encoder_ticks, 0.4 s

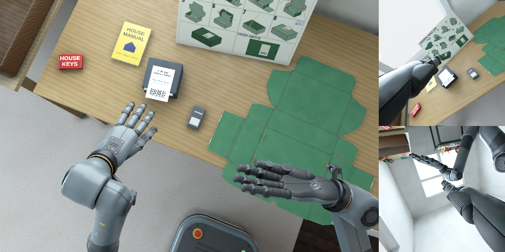R joints 29 20 -29 106 -55 39 -13, 496 103 1277, 53 62 58, -65 73 -18, 27, tips 59 103 74, 33 140 100, 6 153 102, -22 145 97. L joints -3 29 33 142 45 -108 5, 398 417 1067, 0 0 -100, -100 0 0, 28, tips 58 -103 74, 33 -143 97, 6 -153 101, -22 -144 97. Torso joints 688. Base. Camera 379 252 1888, 15 6 -99, 37 -93 0
2379,2273,1720,3254,1418,2488,1898,27,59,103,74,33,140,100,6,153,102,-22,145,97,2009,2381,2424,3659,2561,818,2102,28,58,-103,74,33,-143,97,6,-153,101,-22,-144,97,688,0,0,2048

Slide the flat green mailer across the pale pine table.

2320,2219,1743,3336,1629,2118,2120,26,58,104,74,33,142,97,6,152,102,-22,145,97,2009,2381,2424,3660,2562,817,2102,28,58,-103,74,33,-143,97,6,-153,101,-21,-144,97,687,0,0,2048
